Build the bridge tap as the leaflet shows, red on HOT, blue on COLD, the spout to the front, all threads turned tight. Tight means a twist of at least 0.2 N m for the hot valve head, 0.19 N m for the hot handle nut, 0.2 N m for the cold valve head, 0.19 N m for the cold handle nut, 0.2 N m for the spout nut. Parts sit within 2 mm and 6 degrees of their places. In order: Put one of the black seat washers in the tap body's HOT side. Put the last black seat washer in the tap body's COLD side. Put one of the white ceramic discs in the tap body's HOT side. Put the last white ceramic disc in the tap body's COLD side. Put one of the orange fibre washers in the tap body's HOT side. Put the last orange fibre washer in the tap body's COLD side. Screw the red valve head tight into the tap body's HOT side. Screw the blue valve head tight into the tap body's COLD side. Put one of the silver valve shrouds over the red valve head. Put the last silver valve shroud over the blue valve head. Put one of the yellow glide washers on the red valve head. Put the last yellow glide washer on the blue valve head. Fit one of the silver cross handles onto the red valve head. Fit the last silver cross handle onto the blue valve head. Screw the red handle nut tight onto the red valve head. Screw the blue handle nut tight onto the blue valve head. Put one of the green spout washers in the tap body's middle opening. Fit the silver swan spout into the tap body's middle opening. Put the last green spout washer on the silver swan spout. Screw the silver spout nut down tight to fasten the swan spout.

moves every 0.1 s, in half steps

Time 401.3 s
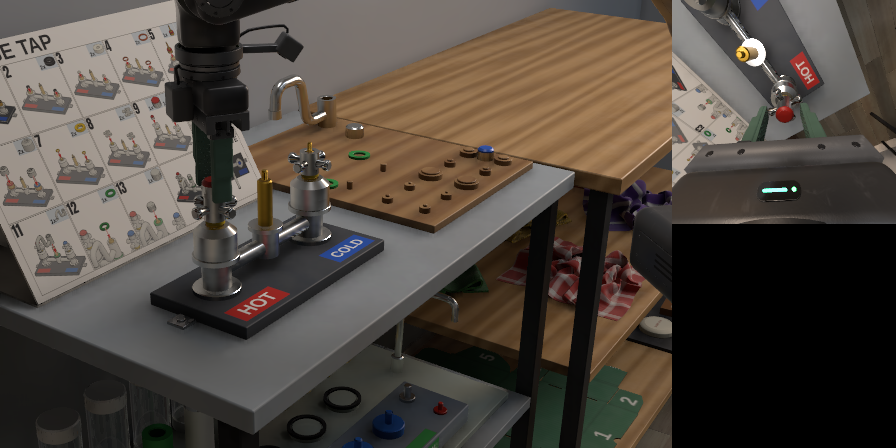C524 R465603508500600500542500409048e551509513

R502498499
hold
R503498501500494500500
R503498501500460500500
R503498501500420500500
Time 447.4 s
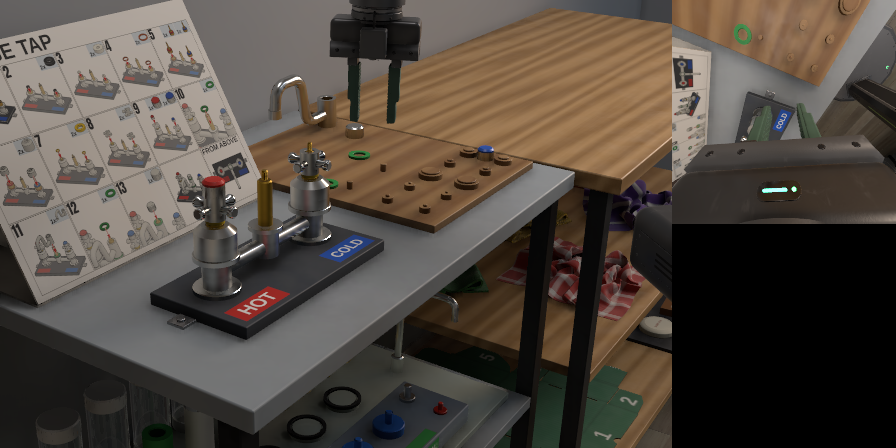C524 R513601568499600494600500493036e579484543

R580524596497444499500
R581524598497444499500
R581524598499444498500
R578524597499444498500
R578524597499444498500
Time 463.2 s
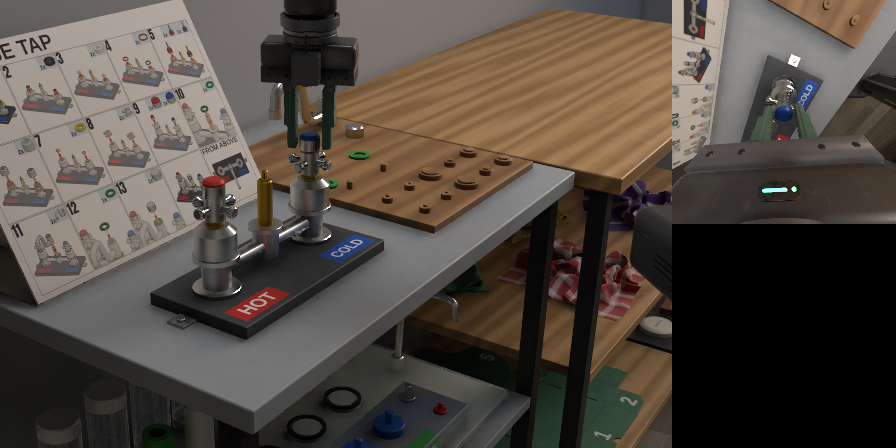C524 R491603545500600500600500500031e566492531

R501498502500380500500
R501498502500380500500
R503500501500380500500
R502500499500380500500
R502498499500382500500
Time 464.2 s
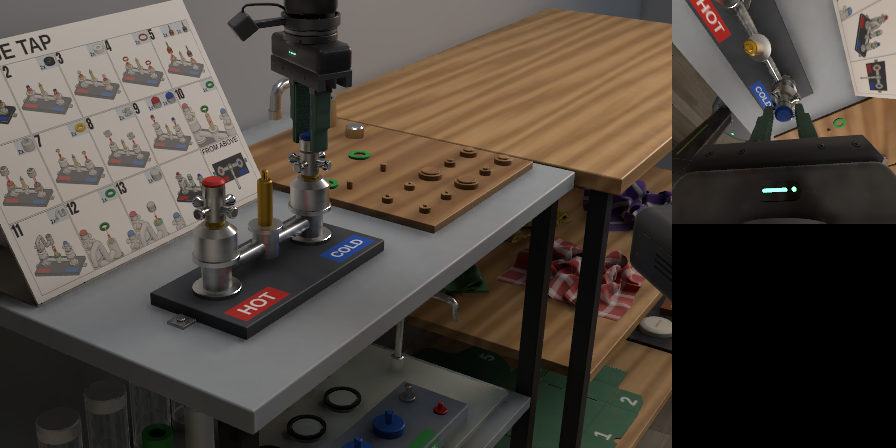C524 R491603546500600500437500577031e567492531

R502500499500382500500
R502498499500382500500
R503498501500380500500
R501500502500380500500
R501500502500388500469
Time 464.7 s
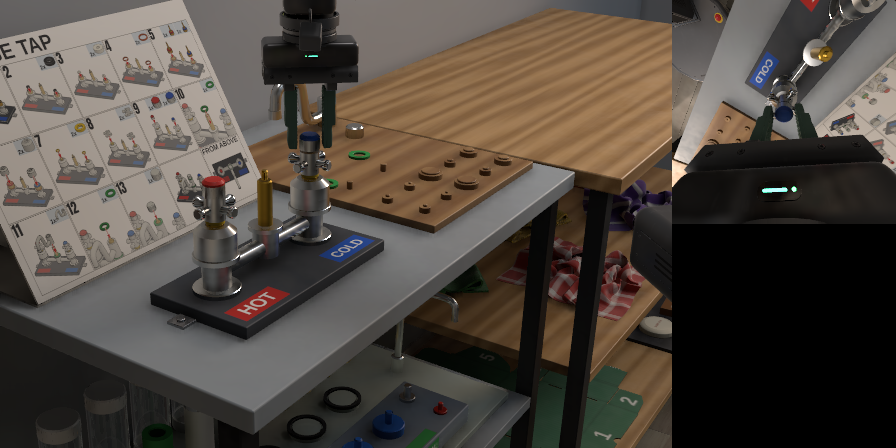C524 R490603546501600500403500477031e566492531

R502498499501430502500
R502498499501476502500
hold
hold
hold
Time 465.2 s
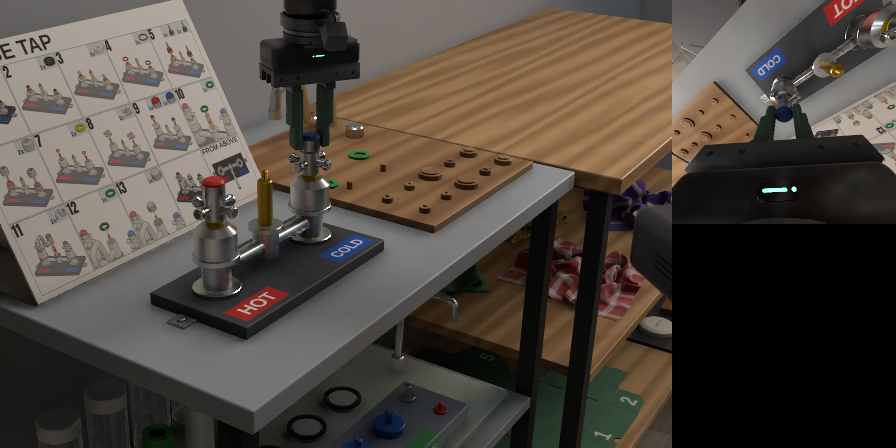C524 R491603545500600500409500458024e566492531

R503500501500508500500
R503500501500550500500
R503500501500594500500
R503500501500614500500
R503500501500618500500
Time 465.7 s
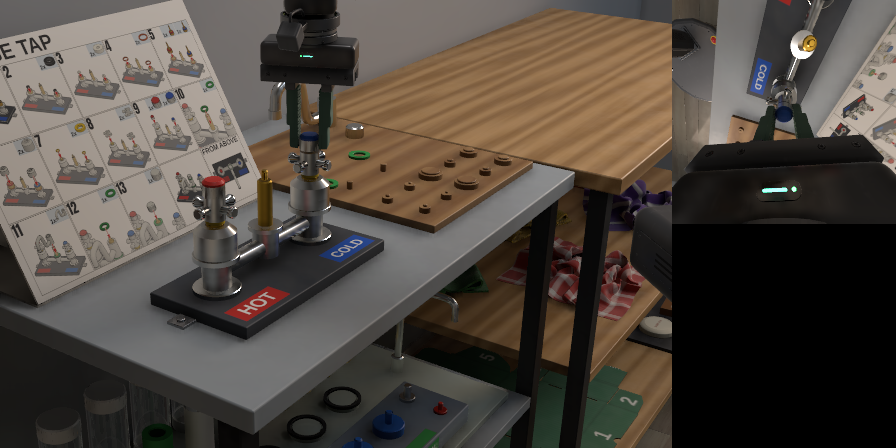C524 R491603545500600500403500526024e566492531

R502500499500620500500
R502500499500620500500
R503500501500618500500
R503500501500618500500
R503500501500620500500
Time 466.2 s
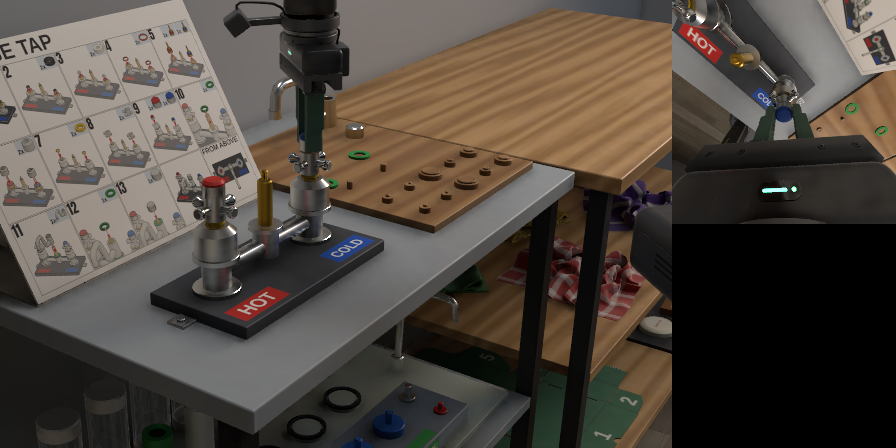C524 R491603545500600500481500598024e566492531

R503500501500620500500
R503500501500618500500
R503500501500618500500
R503500501500620500500
R503500501500620500500
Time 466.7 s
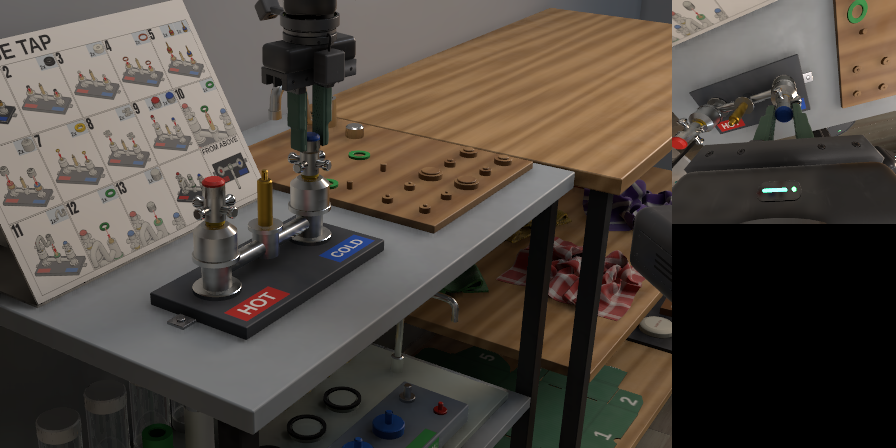C524 R491603545500600500580500560024e566492531

R503500501500618500500
R503500501500618500500
R503500501500620500500
R503500501500620500500
R503500501500618500500
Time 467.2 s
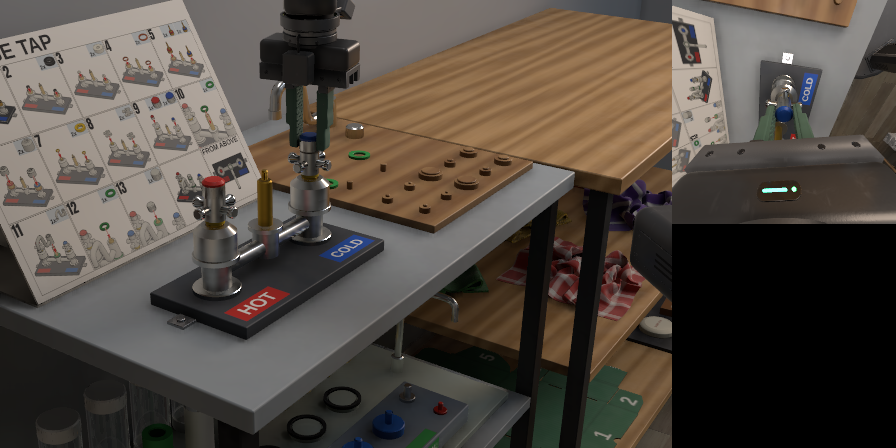C524 R491603545500600500589500454024e566492531

R503500501500618500500
R503500501500620500500
R503500501500612500510
R503500501500568500507
R503500501500524500500
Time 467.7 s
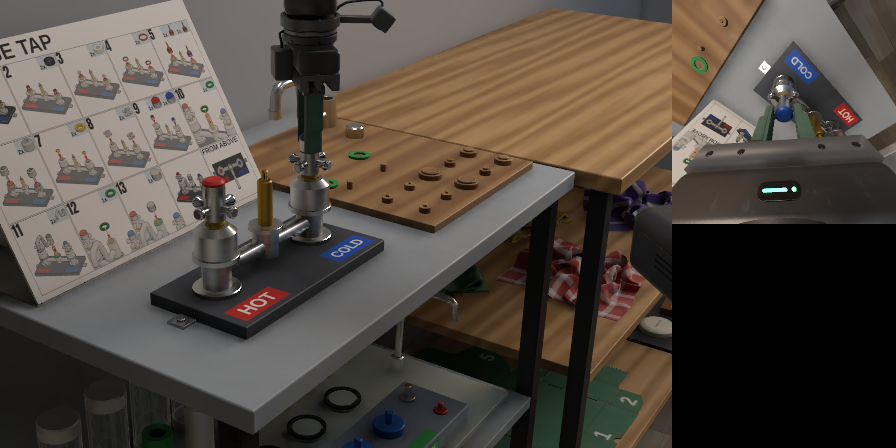C524 R491603546500600500522500403034e566492531

hold
hold
hold
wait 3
R502498499500450500500
R502498499500400500500
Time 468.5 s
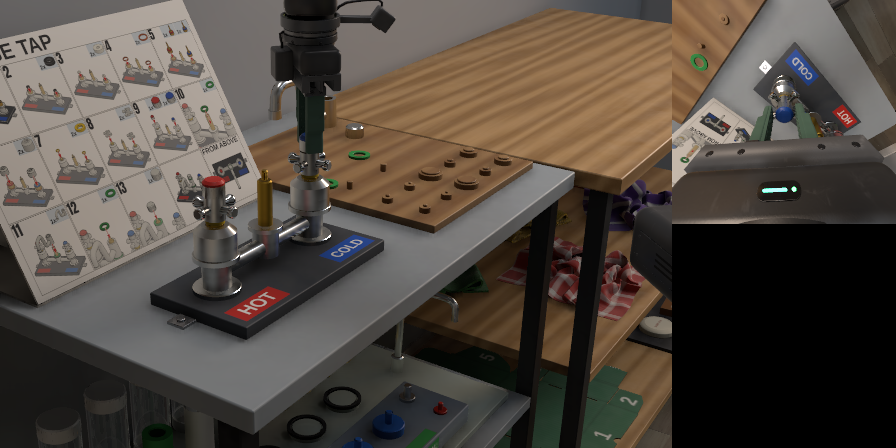C524 R491603546500600500526500404031e566492531

R502498499500382500500
R502498499500382500500
R501498502500382500500
R501500502500382500500
R503500501500382500500
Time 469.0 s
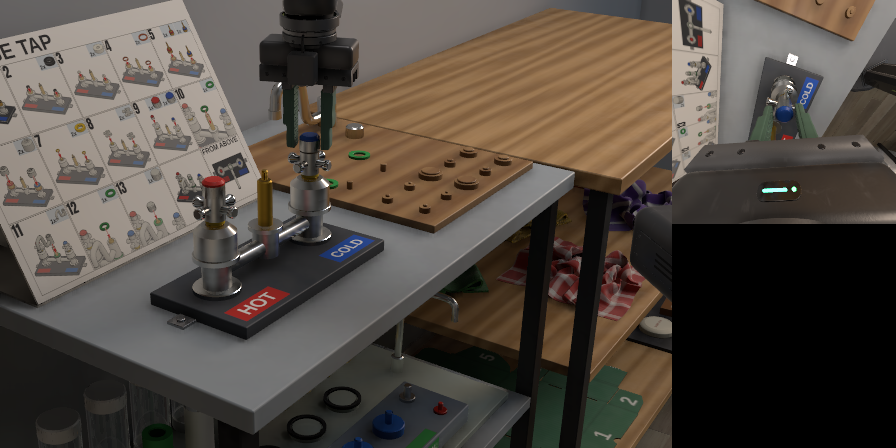C524 R490603546500600500600500491031e566492531

R502498499500380500500
R502498499500380500500
R502498499500382500500
R503498501500382500500
R503498501500380500500
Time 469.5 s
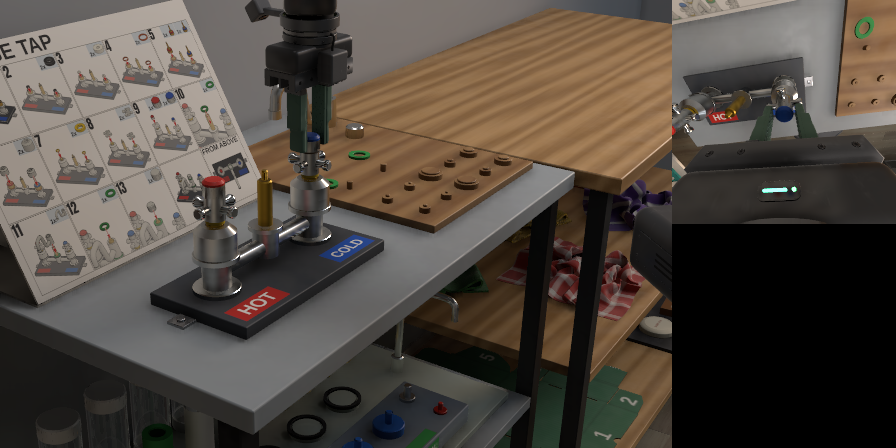C524 R491603545500600500552500586031e566492531

R503500501500380500500
R502500499500382500500
R502500499500382500500
R502498499500382500500
R503498501500382500500
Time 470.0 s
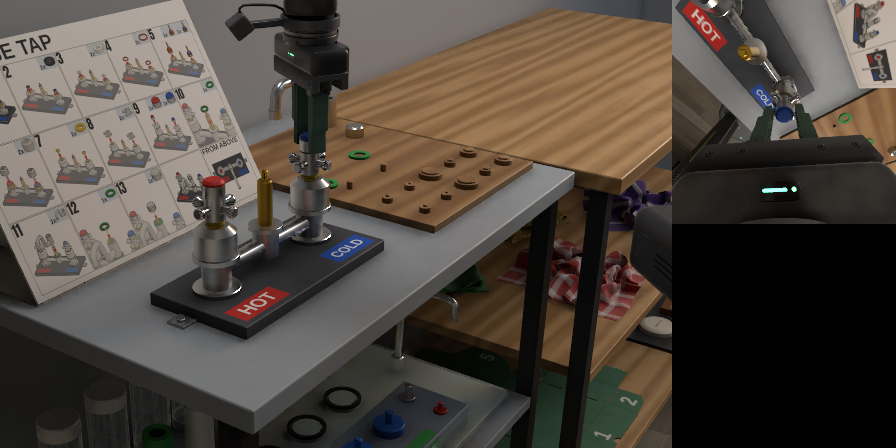C524 R491603545500600500445500584031e566492531

R503498501500380500500
R501498502500380500500
R500500500500382500500
R502500499500382500500
R502498499500390500469
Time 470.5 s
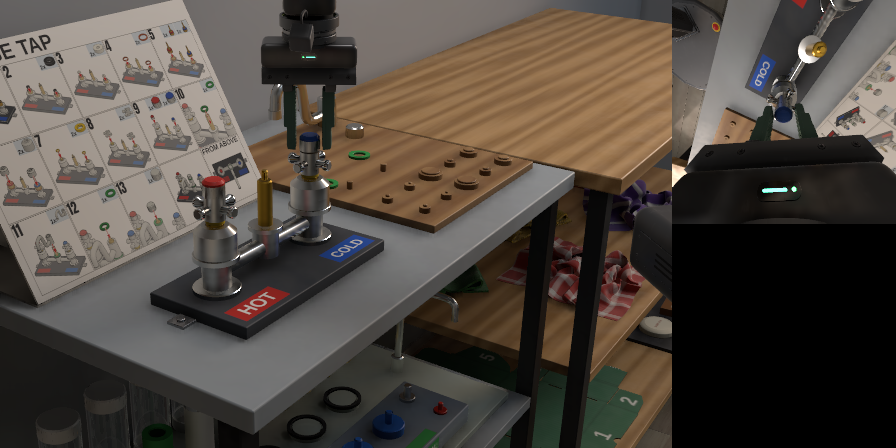C524 R490603545500600500401500487031e566492531

R503498501500430500500
hold
hold
hold
hold
R502500499501508502500
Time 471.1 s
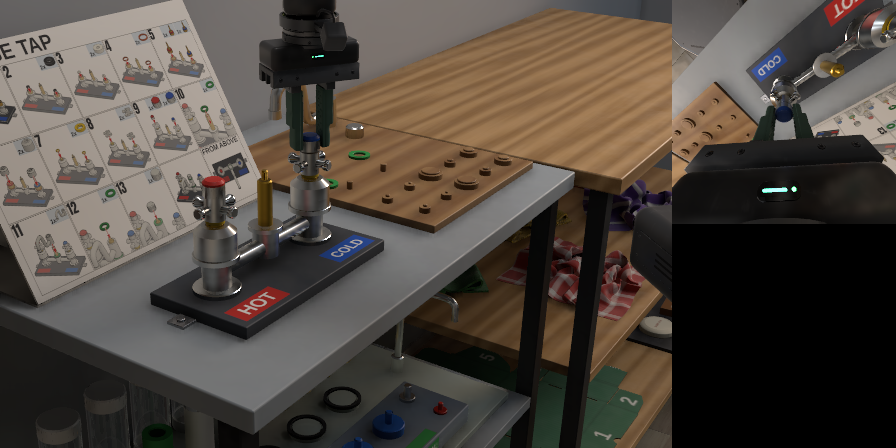C524 R491603545501600500409501458024e566492531

R502500499501548502500
R502500499500594500500
R502500499498616501500
R502500499500618500500
R502500499500618500500
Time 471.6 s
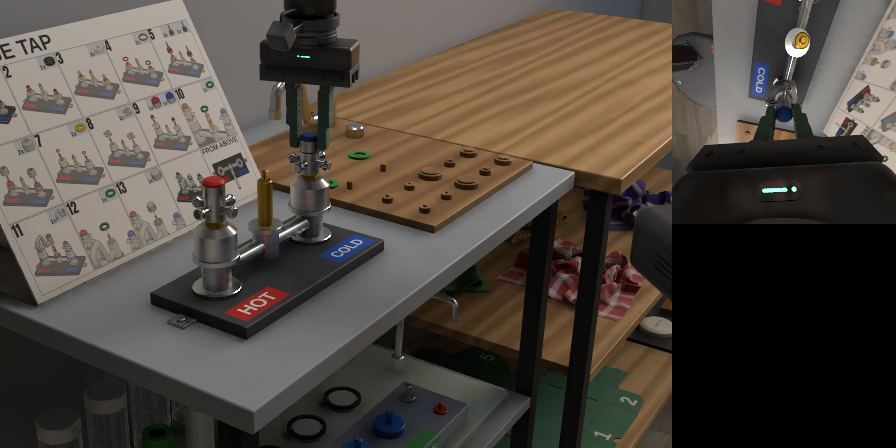C524 R491603545500600500407500536024e566492531

R502500499500618500500
R502500499500620500500
R502500499500620500500
R502500499500618500500
R502500499500618500500
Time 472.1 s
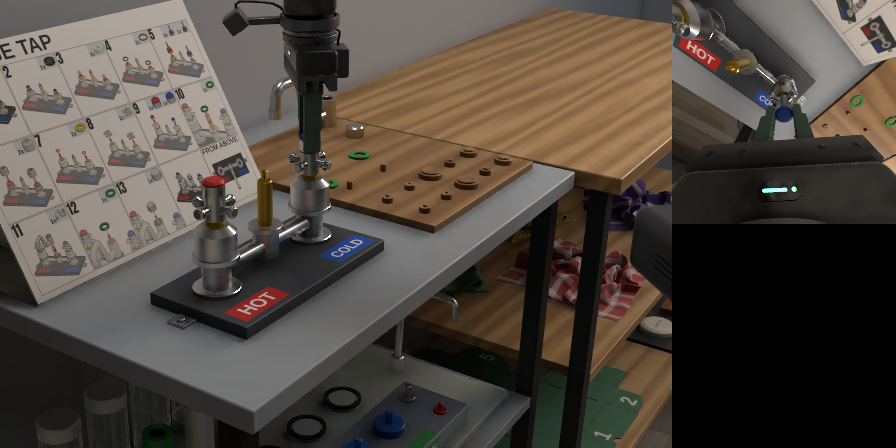C524 R491603545500600500492500600024e566492531

R502500499500620500500
R502500499500620500500
R502500499500618500500
R502500499500618500500
R502500499500620500500
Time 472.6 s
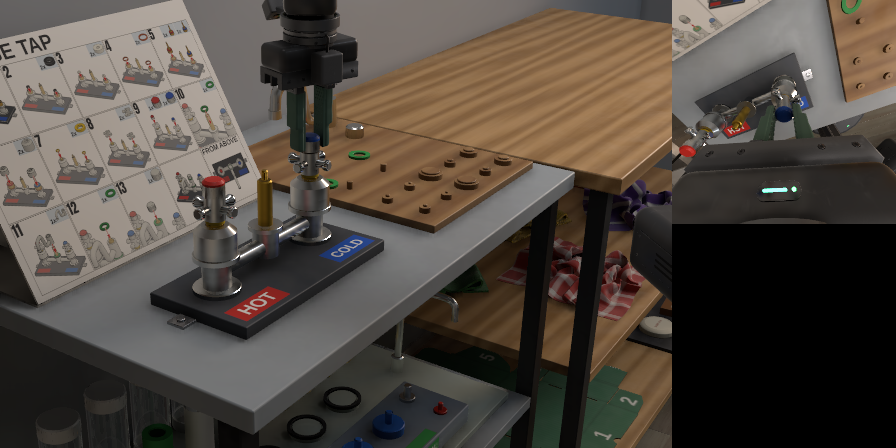C524 R491603545500600500586500551024e566492531

R502500499500620500500
R502500499500618500500
R502500499500618500500
R502500499500620500500
R502500499500620500500
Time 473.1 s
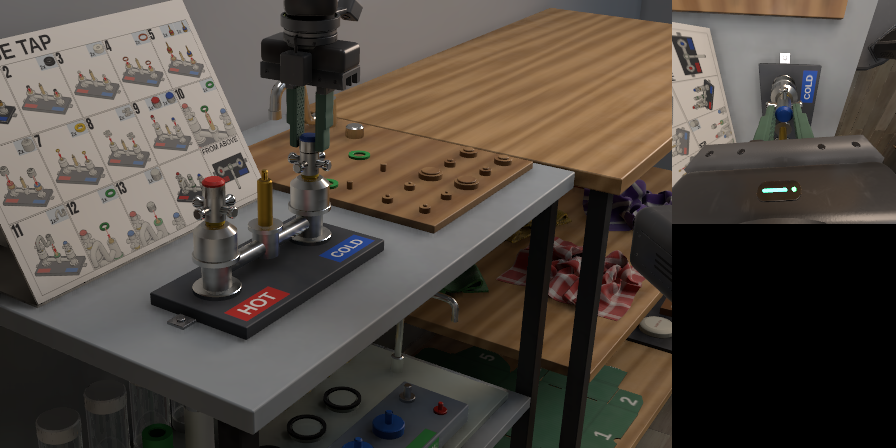C524 R491603545500600500583500444024e566492531

R502500499500618500500
R502500499500610500510
R502500499500570500507
hold
hold
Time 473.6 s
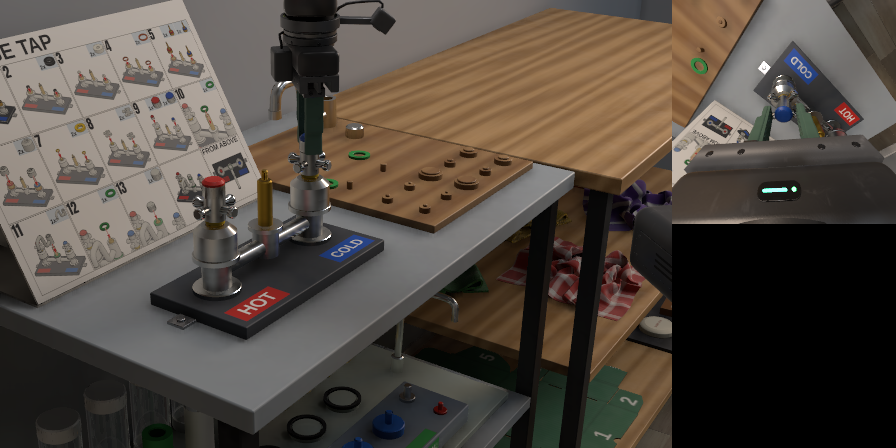C524 R491603545500600500522500402034e566492531

R503498501500500500500
hold
hold
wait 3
R503498501500450500500
R503498501500400500500
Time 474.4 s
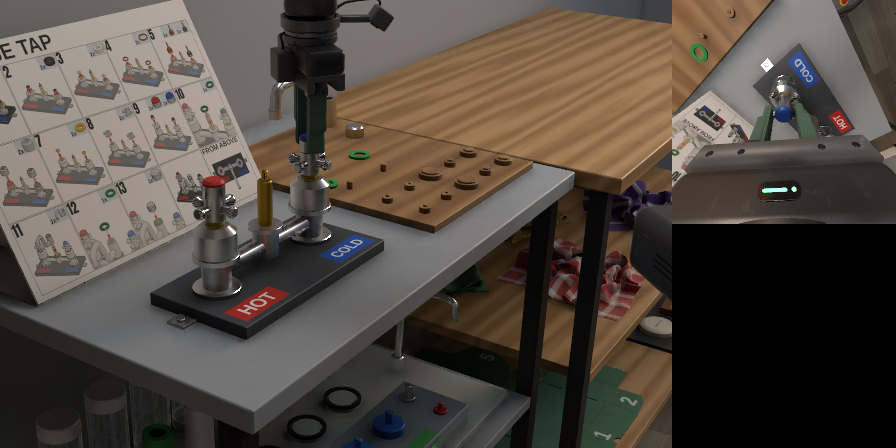C524 R491603545500600500536500407031e566492531

R500500500500382500500
R500500500500382500500
R502500499500382500500
R503498501500382500500
R503498501500382500500
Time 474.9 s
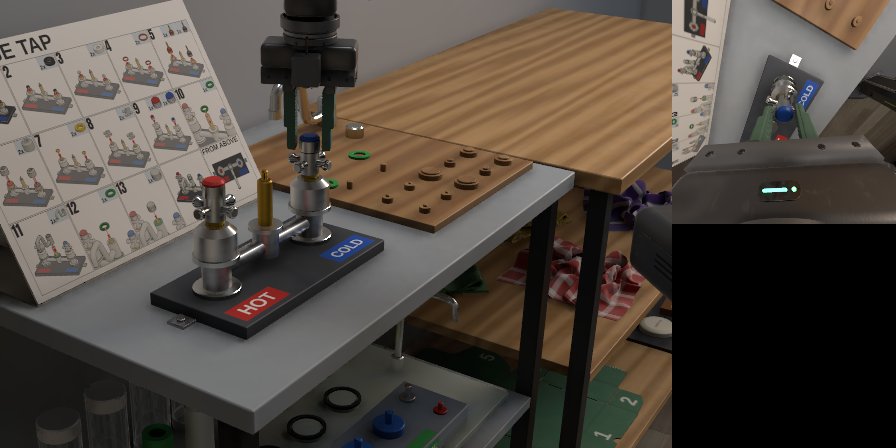C524 R490603545500600500600500502031e566492531

R503498501500380500500
R502498499500380500500
R502498499500382500500
R502500499500382500500
R503500501500382500500
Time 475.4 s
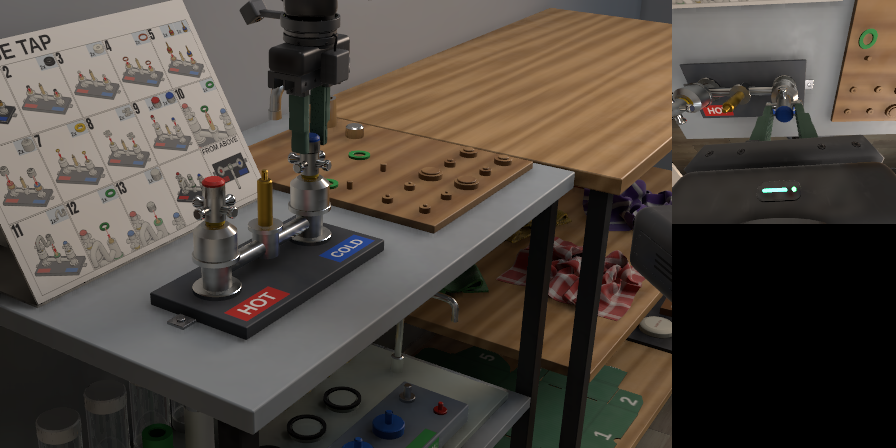C524 R491603545500600500542500591031e566492531

R501500502500380500500
R501498502500380500500
R502498499500382500500
R502498499500382500500
R502498499500380500500
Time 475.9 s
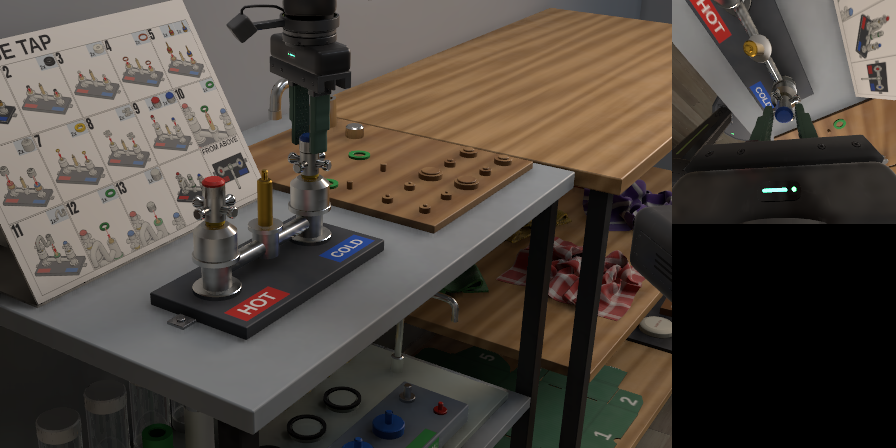C524 R490603545500600500436500577031e566492531

R503500501500380500500
R503500501501382502500
R503498501501382502500
R502498499500382500500
R502498499500390500469
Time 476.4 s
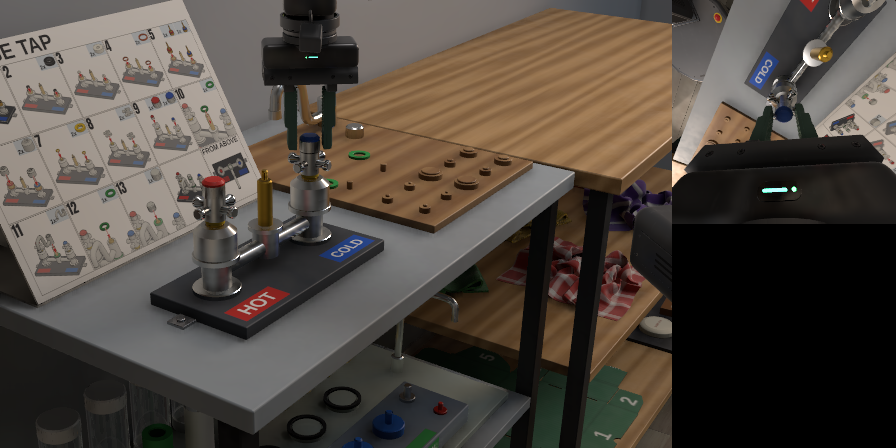C524 R491603545500600500401500487031e566492531

R503500501500430500500
hold
hold
R502498499500500500500
hold
R502498499501508502500
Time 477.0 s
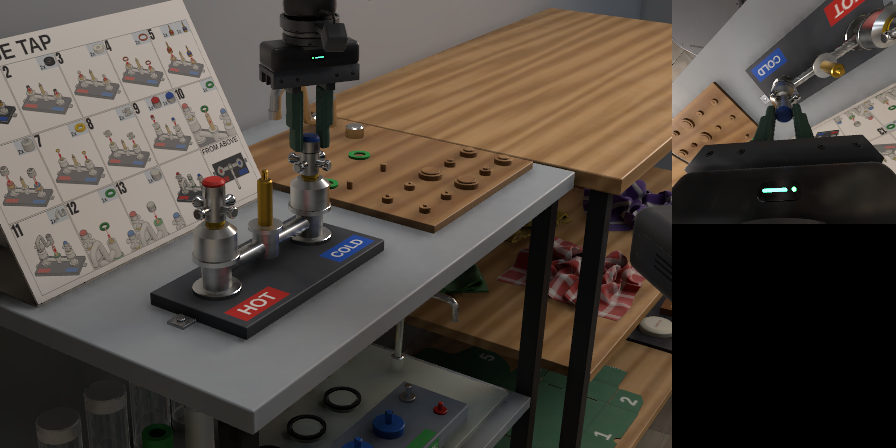C524 R491603545500600500409500458024e566492531

R502498499500550500500
R502498499500594500500
R502498499500614500500
R502498499500618500500
R502498499500620500500
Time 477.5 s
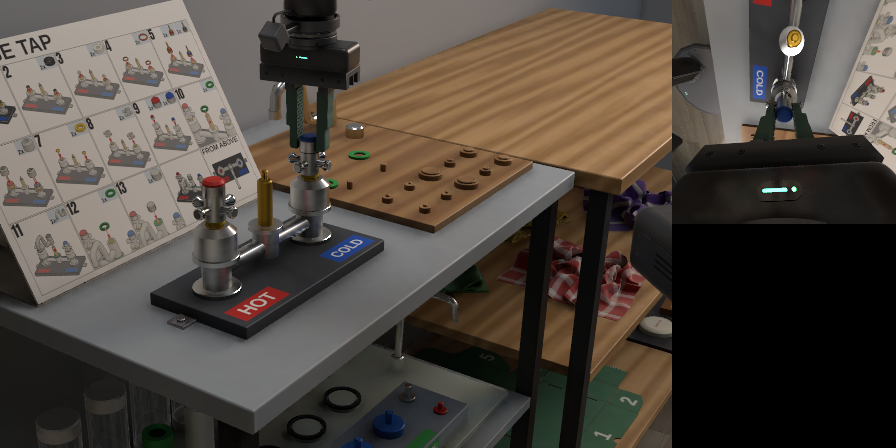C524 R491603545500600500412500547024e566492531

R502498499500620500500
R502498499500618500500
R502498499500618500500
R500498500500620500500
R500498500500620500500
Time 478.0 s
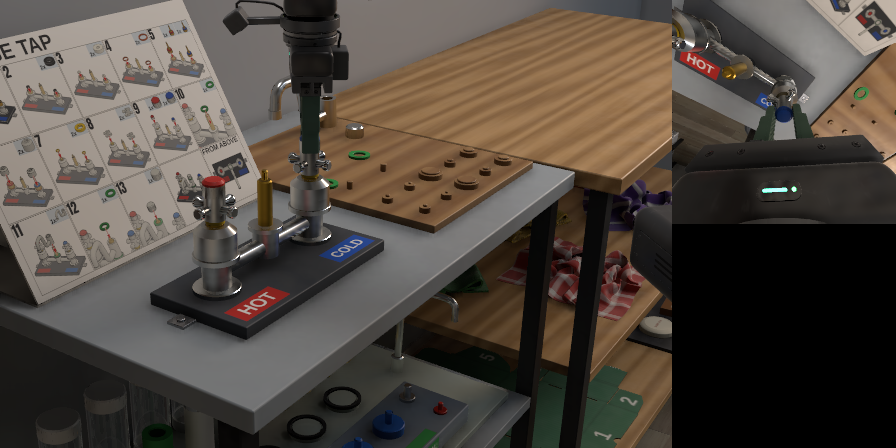C524 R491603545500600500492500600024e566492531

R500498500500618500500
R500498500500618500500
R500498500500618500500
R500498500500620500500
R503500501500620500500
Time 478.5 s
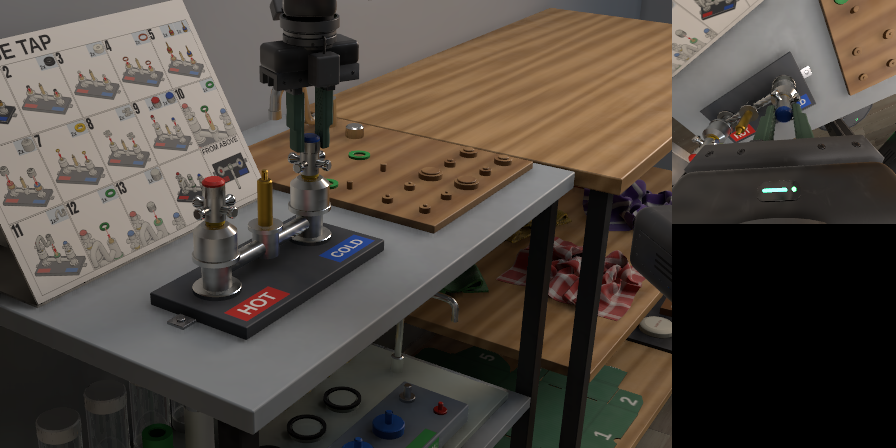C524 R491603545500600500592500540024e566492531

R503500501500618500500
R503500501500618500500
R502500499500620500500
R502500499500620500500
R502500499500618500500
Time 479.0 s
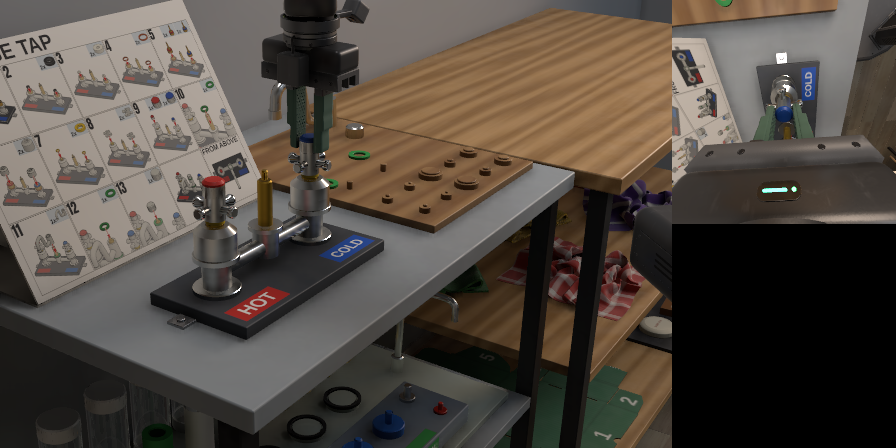C524 R491603545500600500576500435024e566492531

R503500501500618500500
R503500501500612500510
R503500501500570500507
R502500499500524500500
hold
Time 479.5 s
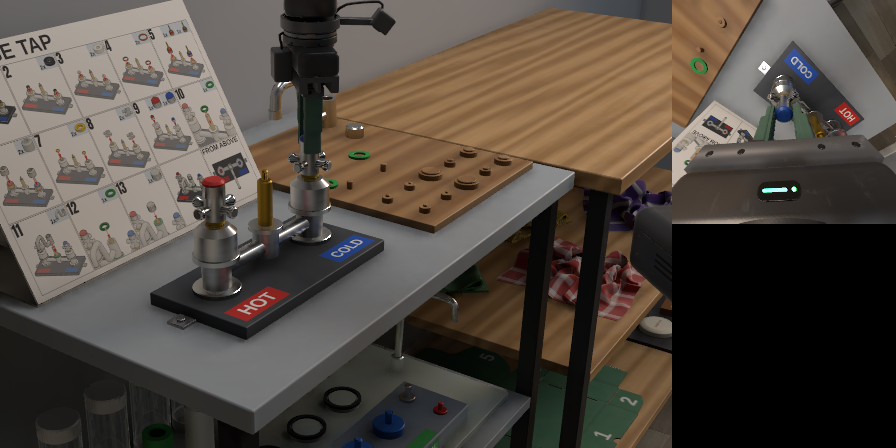C524 R491603545500600500522500402024e566492531

hold
R503498501500500500500
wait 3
R500498500500450500500
R500498500500400500500
R502498499500382500500
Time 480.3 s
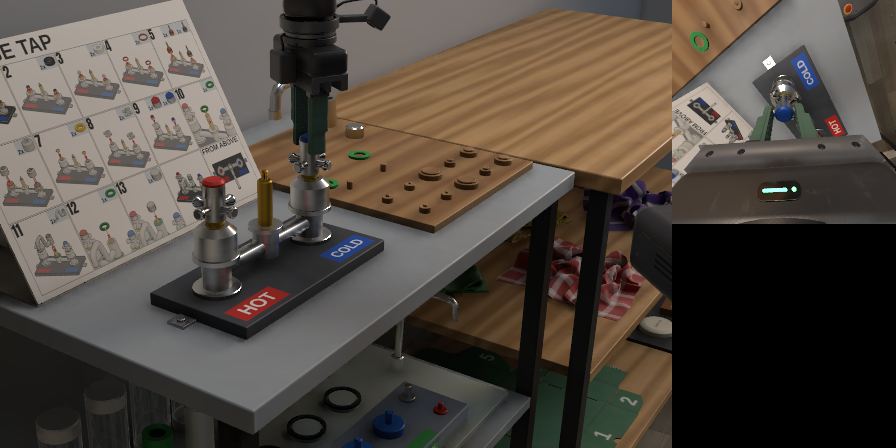C524 R490603545500600500555500417031e566492531

R503498501500382500500
R503498501500382500500
R503500501500382500500
R502500499500382500500
R502498499500382500500
